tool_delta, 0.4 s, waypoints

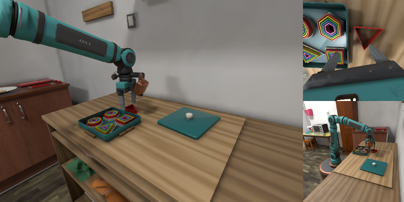R -127 262 694, 0 100 -1, 40 1 92, 90. Base. Camera 340, -2 34 94, 100 5 0

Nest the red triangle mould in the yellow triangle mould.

R522563505499500475500
